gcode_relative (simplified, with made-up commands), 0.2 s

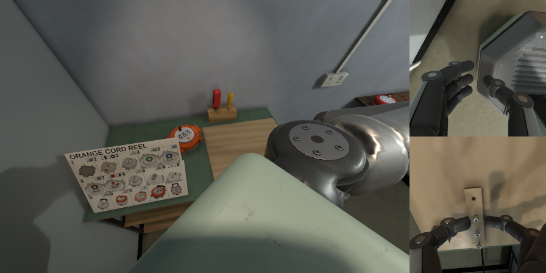R 62 -657 824, 3 -2 -100, 81 -58 4, 18, tips 0 -19 129, 23 103 129, 0 17 131, -23 103 129. L 120 283 435, 1 -1 -100, 1 -100 1, 13, tips 0 17 145, 23 -15 147, 0 -15 147, -23 -15 147. Base. Head -46 52. Camera 103 -56 1539, 43 -44 -79, -72 -70 0

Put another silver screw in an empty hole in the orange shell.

T1 G91 G1 X-0.3 Y-0.1 Z-0.1 A0.0 B0.0 C0.0 S13.3
T1 M100 (thumb) 0.0 3.5 -0.1
T1 M100 (middle) 0.0 -4.1 0.1
T2 G91 G1 X0.0 Y0.0 Z0.0 A0.0 B0.0 C0.0 S14.0
